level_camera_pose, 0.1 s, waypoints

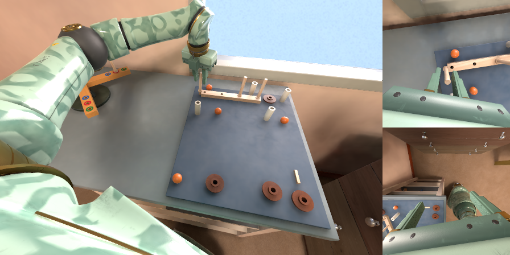R 455 174 -12, 0 100 0, 5 0 -100, 110. L 36 348 513, 10 98 15, 85 0 -53, 27. Base. Head 30 52. Camera 432, 0 79 62, 100 0 0
R614544247500600500505500400110 L509587378510598515585500447027 B500500500 E500500

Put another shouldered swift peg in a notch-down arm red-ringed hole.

L509587378510598515585500448000 E497500
